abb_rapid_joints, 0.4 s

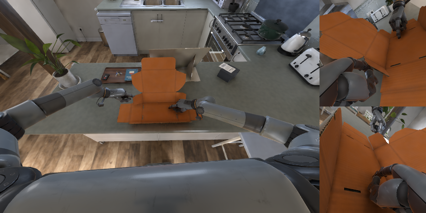R joints 21 64 -56 109 76 -22 -26, 492 -158 -2, 11 18 -98, 51 84 21, 0, tips 35 77 94, 29 110 121, 6 40 65, -13 37 59. L joints 44 63 -63 86 126 -37 -63, 570 201 38, 2 -25 -97, -44 87 -23, 0, tips 35 -77 95, 29 -110 121, 6 -40 65, -13 -37 59. Torso joints 810. Base. Head -4 57. Camera 117 -3 651, 54 -4 -84, -7 -100 0
T_ROB_R: MoveAbsJ [21.5,63.6,-56.5,108.7,75.5,-21.7,-26.1], vmax, fine, tool0;
T_ROB_R: g_MoveTo 0.0;
T_ROB_R: Set_thumb [34.7,77.5,94.3];
T_ROB_R: Set_index [29.5,109.6,120.9];
T_ROB_R: Set_middle [5.6,40.2,64.9];
T_ROB_R: Set_ring [-13.0,37.1,59.5];
T_ROB_L: MoveAbsJ [43.7,62.8,-63.3,85.8,125.8,-37.3,-63.4], vmax, fine, tool0;
T_ROB_L: g_MoveTo 0.0;
T_ROB_L: Set_thumb [35.1,-77.3,94.5];
T_ROB_L: Set_index [29.5,-109.5,121.1];
T_ROB_L: Set_middle [5.6,-40.3,64.7];
T_ROB_L: Set_ring [-13.0,-37.2,59.3];
Set_torso [809.6];
Set_base [0.0,0.0,0.0];
Set_head [-3.7,57.3];

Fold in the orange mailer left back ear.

T_ROB_R: MoveAbsJ [21.9,62.7,-57.2,107.8,72.8,-23.7,-24.0], vmax, fine, tool0;
T_ROB_R: Set_thumb [34.7,77.4,94.3];
T_ROB_R: Set_index [28.6,99.6,123.9];
T_ROB_R: Set_middle [5.6,40.1,65.1];
T_ROB_R: Set_ring [-12.8,37.2,59.4];
T_ROB_L: MoveAbsJ [48.7,64.9,-71.7,98.0,118.4,-27.1,-50.0], vmax, fine, tool0;
T_ROB_L: Set_thumb [35.3,-77.5,94.0];
T_ROB_L: Set_index [29.4,-109.9,120.9];
T_ROB_L: Set_middle [5.6,-40.4,64.9];
T_ROB_L: Set_ring [-13.2,-37.2,59.2];
Set_torso [808.1];
